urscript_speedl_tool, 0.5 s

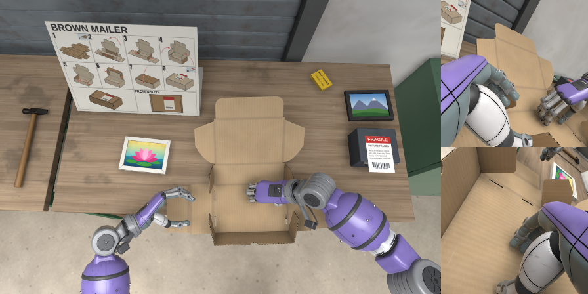R 136 916 114, 1 100 0, -99 1 15, 50, tips 15 14 125, 21 79 126, 4 80 125, -13 80 121. L -92 840 76, 91 41 -10, -18 15 -97, 50, tips 15 -14 124, 21 -79 125, 4 -79 125, -13 -80 121. Base. Camera 1784, 0 95 30, 100 0 0

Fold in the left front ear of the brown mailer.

speedl(in_tool([0.000, 0.000, 0.000, 0.00, 0.00, 0.00]), a=5) # right
rq_move(121) # right
set_thumb([0.000, 0.000, 0.000]) # right
set_index([0.000, 0.000, 0.000]) # right
set_middle([0.000, 0.000, 0.000]) # right
set_ring([0.000, 0.000, 0.000]) # right
speedl(in_tool([0.009, -0.017, -0.009, -0.07, 0.22, 0.21]), a=5) # left
rq_move(121) # left
set_thumb([0.000, 0.000, 0.000]) # left
set_index([0.000, 0.000, 0.000]) # left
set_middle([0.000, 0.000, 0.000]) # left
set_ring([0.000, 0.000, 0.000]) # left
set_base([0.000, 0.000, 0.000])
